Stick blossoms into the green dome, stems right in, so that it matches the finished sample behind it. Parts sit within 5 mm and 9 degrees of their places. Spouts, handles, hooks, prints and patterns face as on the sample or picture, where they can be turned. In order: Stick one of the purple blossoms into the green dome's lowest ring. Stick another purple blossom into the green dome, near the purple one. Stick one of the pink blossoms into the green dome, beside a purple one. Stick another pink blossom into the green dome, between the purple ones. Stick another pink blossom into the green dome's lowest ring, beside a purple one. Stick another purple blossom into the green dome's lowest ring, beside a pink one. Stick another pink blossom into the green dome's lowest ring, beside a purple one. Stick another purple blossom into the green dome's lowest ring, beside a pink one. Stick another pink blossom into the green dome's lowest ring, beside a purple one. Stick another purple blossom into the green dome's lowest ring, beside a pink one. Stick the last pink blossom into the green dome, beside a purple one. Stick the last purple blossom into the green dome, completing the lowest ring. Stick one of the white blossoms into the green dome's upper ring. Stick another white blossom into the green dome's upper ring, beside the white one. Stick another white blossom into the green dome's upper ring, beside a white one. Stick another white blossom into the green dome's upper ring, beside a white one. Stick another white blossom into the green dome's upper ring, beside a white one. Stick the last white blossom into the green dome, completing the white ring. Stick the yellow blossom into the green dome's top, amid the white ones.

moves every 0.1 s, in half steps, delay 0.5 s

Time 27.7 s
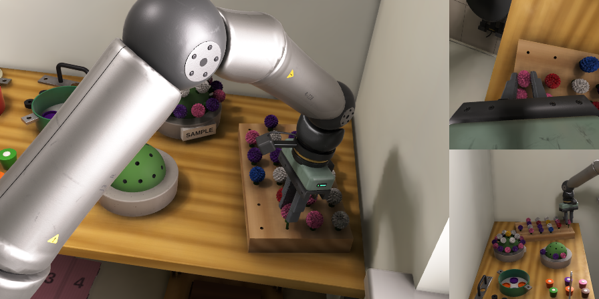C539 R536662410483599495471500596024e489556362

R424472544483520475500
R417474548483522475500
R413478550485522474500
R414482552487522473500e431494540
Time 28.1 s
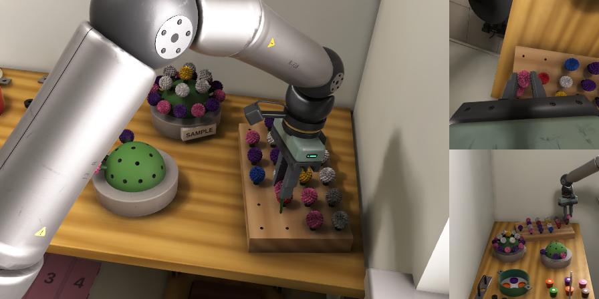C539 R528651414490599491479507597024e479549363

R413484553489522472500
R413486553489522472500
R413490553489522472500
R413492553490520471500
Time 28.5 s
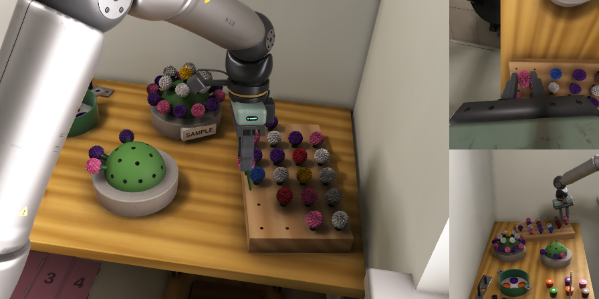C539 R511645425507598479497521598024e464545370

R413492553492520470500
R414496554494520469500
R412502555494518469500
R413504553494518469500
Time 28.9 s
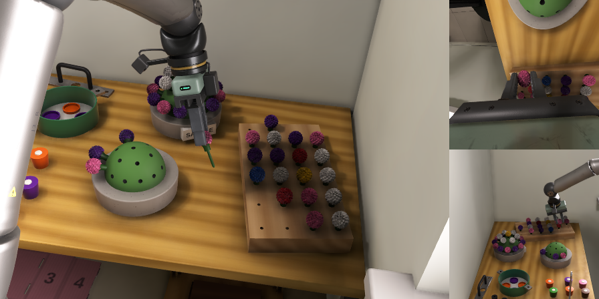C539 R491642436523592468519528594024e450547379

R414510552495518468500
R417518548495516468500
R423530542496516465500
R429540534498516464500
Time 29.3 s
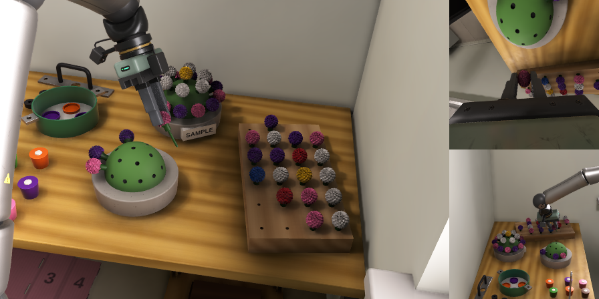C539 R472641448538583459539526588024e437555391

R439552526499514466500
R451560519498512469500
R463560512499510475500
R474554508501506481500
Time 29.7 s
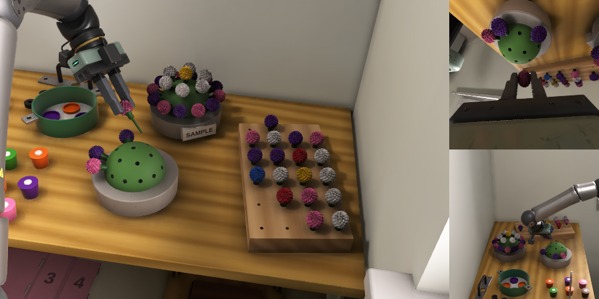C539 R453645459552570450556516581024e424571404

R488532503
R497510502499500498500
hold
R500500500
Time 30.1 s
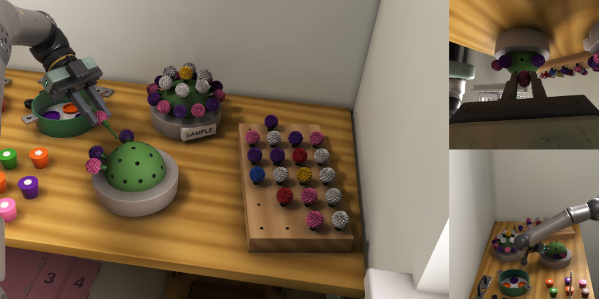C539 R442657464562555444566503575024e413591413

R502502499
R507504496
R511506491
R517508486
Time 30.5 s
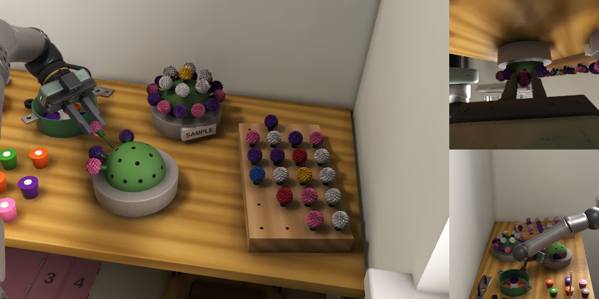C539 R440661464563553444566500575024e412596414

R520510482
R525512479
R527514475
R525514476
R521512481
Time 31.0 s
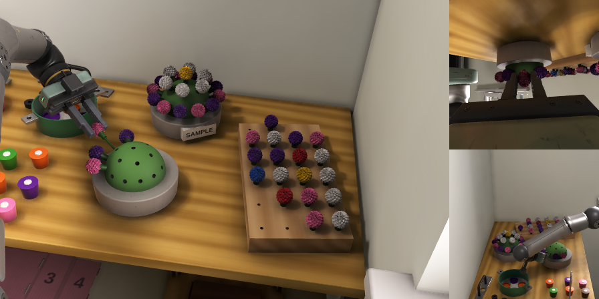C539 R442663463563553444566500575024e412594414

R516508488
hold
hold
R503500498500502500510
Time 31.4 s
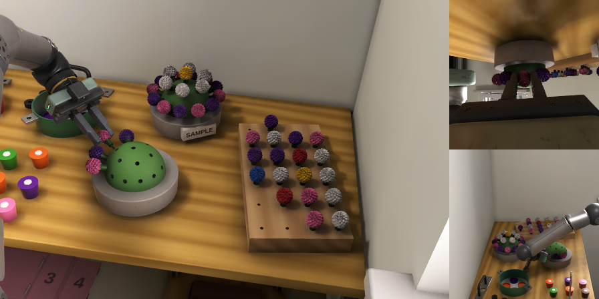C539 R446665459564553444566500575024e413590412

R501498502500502500507
R499496503
R494492506
R483476514
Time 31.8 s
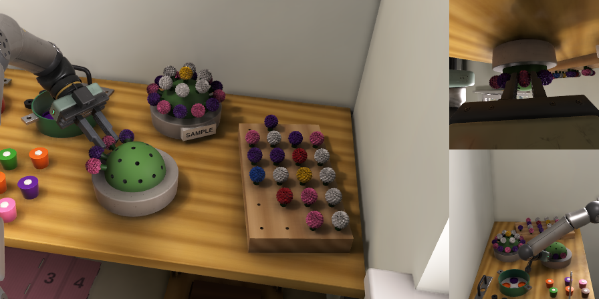C539 R448666457563553444566500575024e414589412

R475464524502500499507
R484462525507500500500
R503466521514500501500
R522472518524504502500
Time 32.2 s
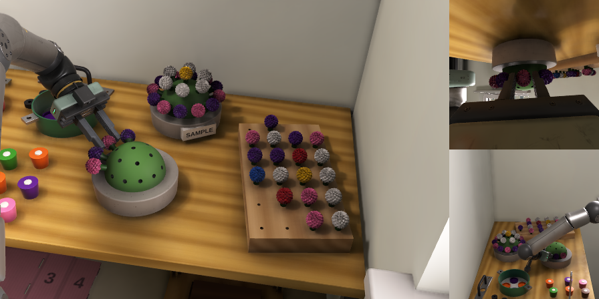C539 R448665458563553443567500574031e414589412

R533476513533506504500
R545480511536506507500
R553484511536506507500
R562492508536506507500
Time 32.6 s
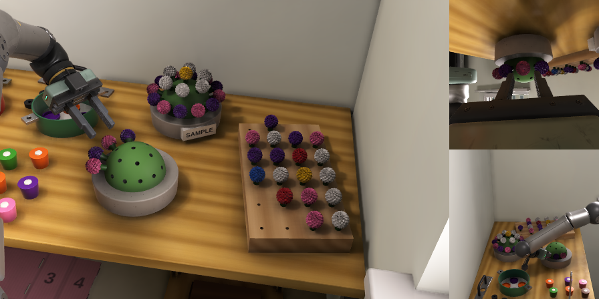C539 R444658462563556445567497574038e413588412

R568496507536506507500
R576496505536508507500
R584500505536508510500
R590502504536508510500
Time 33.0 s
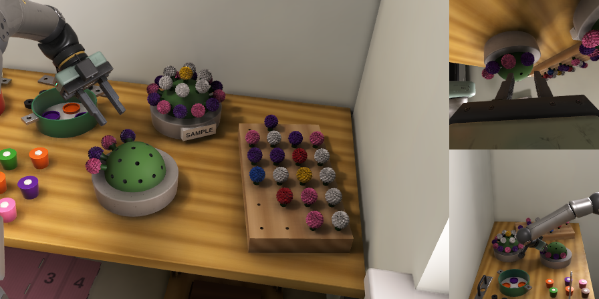C539 R452653465559570458570482569038e419575406

R594502503535510510500
R596506502535510512500
R598506501535508512500
R600508502535508512500
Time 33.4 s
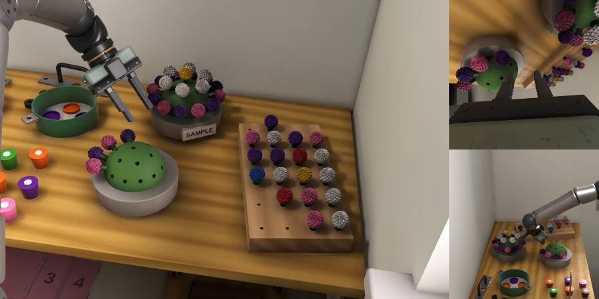C539 R468652467553582476575468558038e428564399

R600508502533510513500
R600508502533510513500
R600506502534510515500
R598508501532510516500
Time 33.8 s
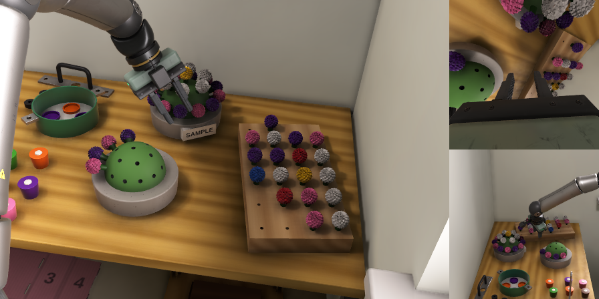C539 R489653467544590496582462543038e440557394

R598508501532510516500
R592508503532510516500
R587506503532510519500
R581508504532508519500
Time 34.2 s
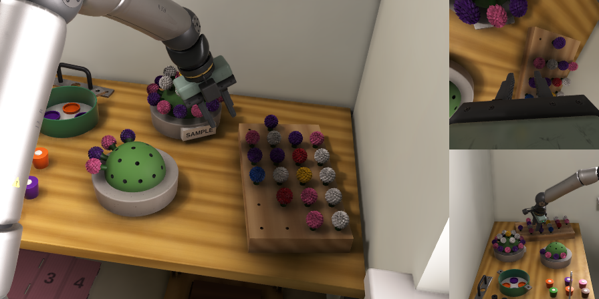C539 R512655468536592516588461526038e456556389

R575508503532508519500
R569508504531508521500
R562508504531508521500
R551508505531508521500
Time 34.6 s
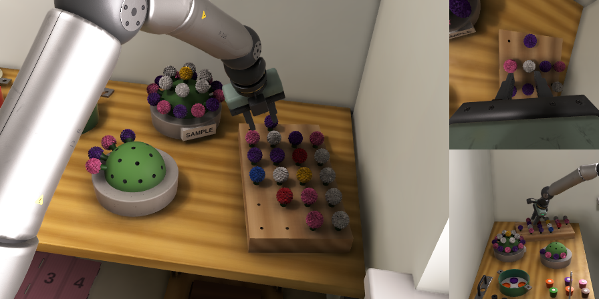C539 R533657468526590536594468510038e476560382

R541506507529508522500
R534508506522506518500
R524510505516504512500
R510506506
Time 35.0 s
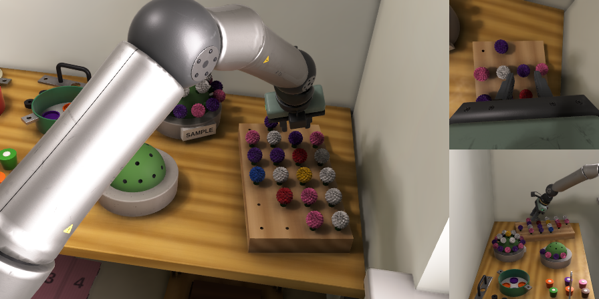C539 R549658469516582554598483497038e496568371

R504502502504500502500
R498500501
hold
R498504501
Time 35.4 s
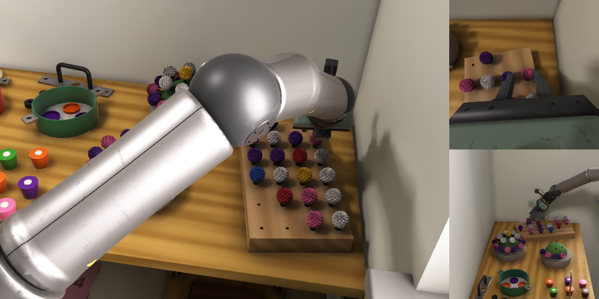C539 R558660470508573568599498490038e508578363

R499522510
R500540516
R502542515
R503530512
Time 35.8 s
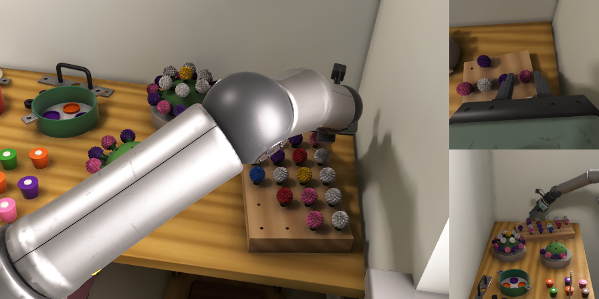C539 R559660471507571570599500490038e509579362

R500518507
R500508504500500500483
R501504502
hold
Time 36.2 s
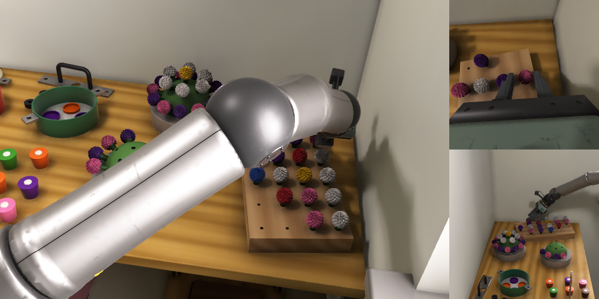C539 R559666473507571570599500490038e510584365

R500500500
R500492500
R500476500
R499460498
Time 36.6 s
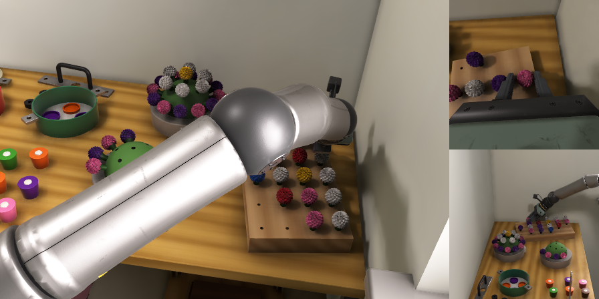C539 R559669474507571570600500490030e511587366

R499448498500500500496
R497438499497500499500
R487436494489502502500
R470438487481502504500
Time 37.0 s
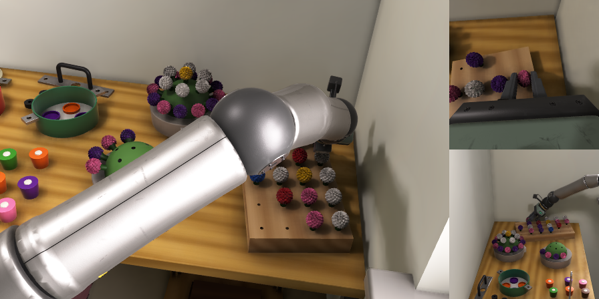C539 R559668475507571570600500490024e510585366

R447450484472504504500
R428462486465504504500
R408480493461506504500
R399494496459506505500
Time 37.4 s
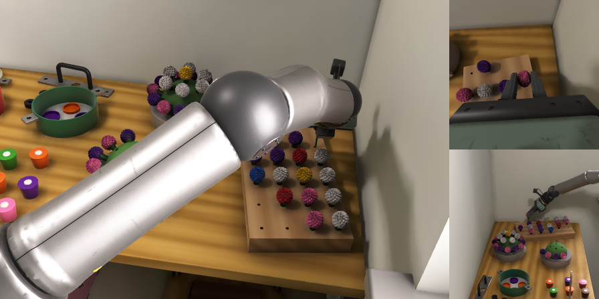C539 R558656474507572569599500490024e505576366

R392506500461506504500
R391514503461506504500
R390522506461506504500
R391526507461506504500
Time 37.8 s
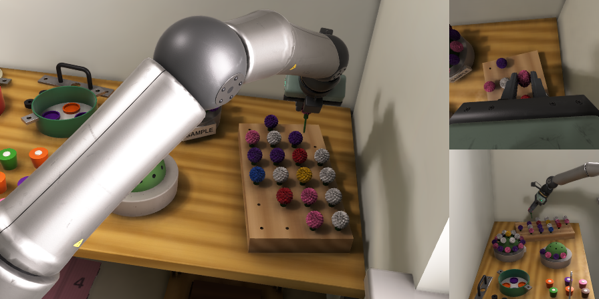C539 R545646471506585552599501487024e489563374

R393528506461506504500
R393528506461506504500
R393528506462506501500
R395530505462506501500
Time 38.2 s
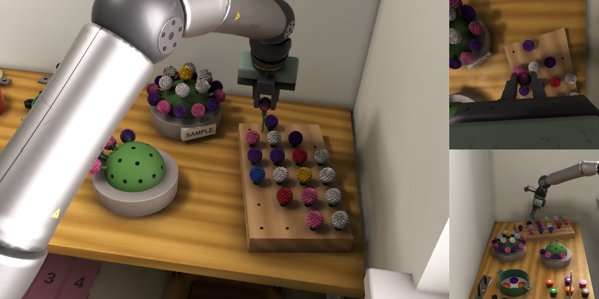C539 R522647471505597525598499482024e473561385

R395530505462506501500
R399528505463506500500
R408526504469504502500
R426522503476504502500
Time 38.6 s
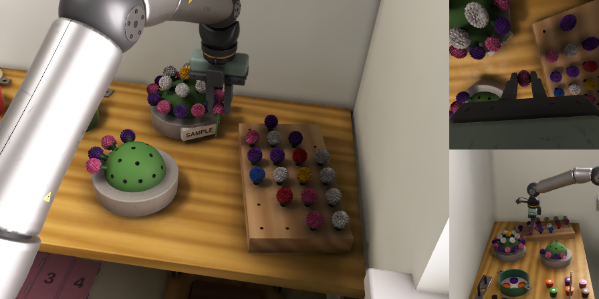C539 R498653472503600495597496478024e462568397

R459512501487502501500
hold
hold
hold
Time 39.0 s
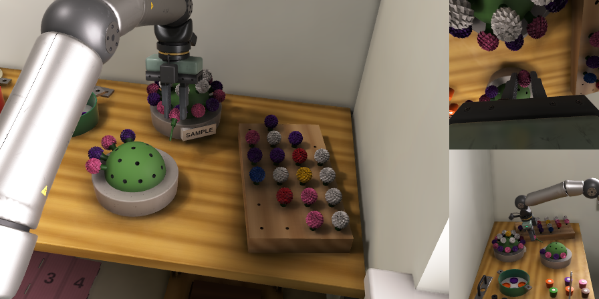C539 R475660474502594467596489475024e452583409

R498504492
R497506483
R496508477
R494510473
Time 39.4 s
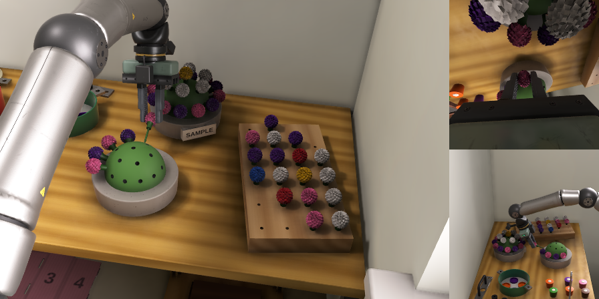C539 R468662474501591459596488475024e450587412

R495512468
R495514464
R495514468
R495512475
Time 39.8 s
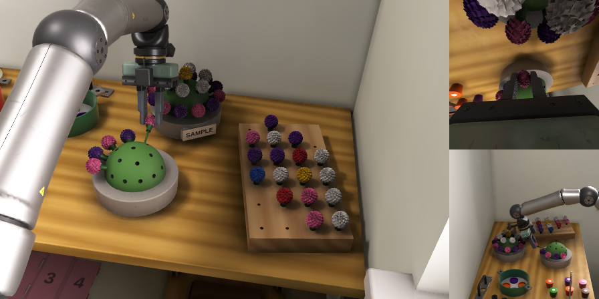C539 R467663471501591460596488475024e449583410

R497506483
hold
hold
R500502496498500501510
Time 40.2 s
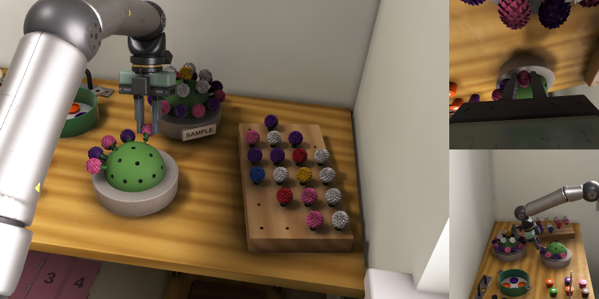C539 R466665465501592460596488475024e448576407

R499500498498500501508
R500496500
R500490504
R500470512
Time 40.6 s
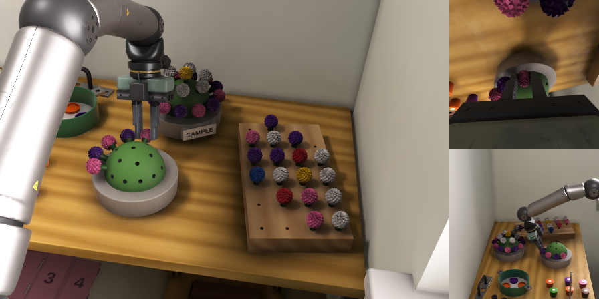C539 R466666464502592461596488475024e448575406

R503452517500500500506
R516454521505498501500
R533468521514496501500
R549482520524494502500
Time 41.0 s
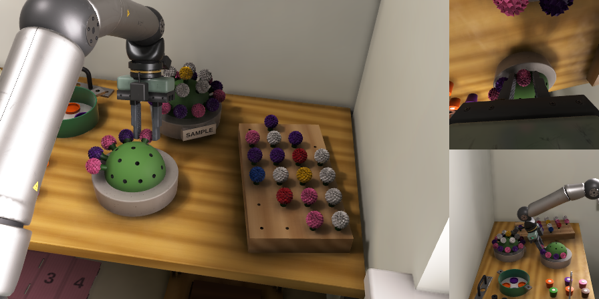C539 R466665464501592460596488475032e448575406

R558492520533492504500
R570498522537490504500
R577502522538490501500
R583506524538490501500
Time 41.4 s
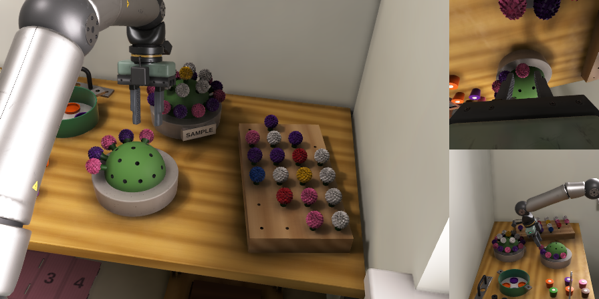C539 R468656468501593463596489476038e450574405

R587508524538490501500
R592510523537490500500
R590510524537490500500
R590510524537490500500
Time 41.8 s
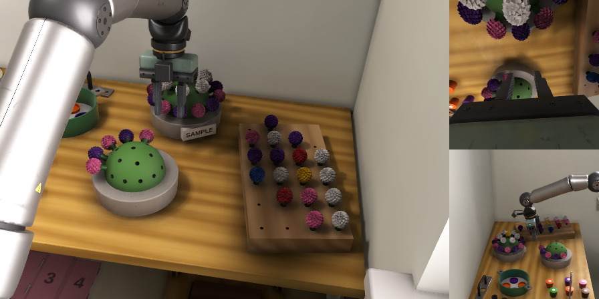C539 R482655472500599487598497481038e458566398

R589510523537490500500
R584512521538490499500
R578510520537492497500
R570508517537492497500
